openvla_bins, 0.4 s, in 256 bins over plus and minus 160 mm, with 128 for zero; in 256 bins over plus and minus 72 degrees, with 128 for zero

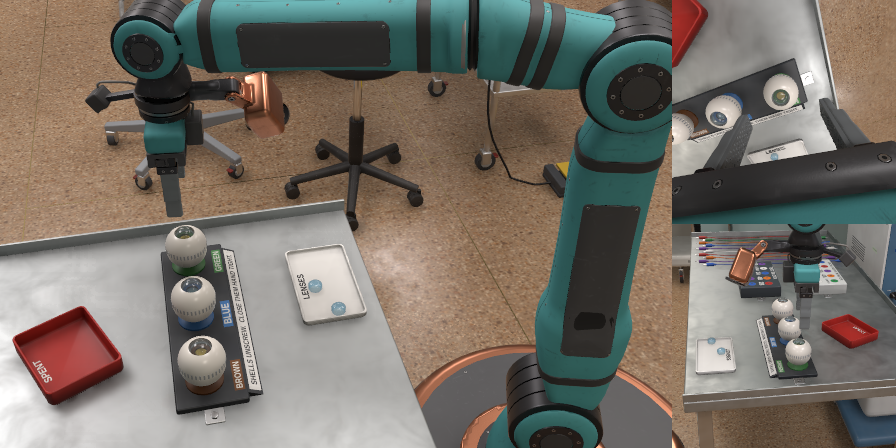R -218 -49 1086, -1 78 63, -11 -63 77, 78. Camera 1655, 1 -78 -63

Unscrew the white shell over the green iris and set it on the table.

130 148 141 128 127 127 181
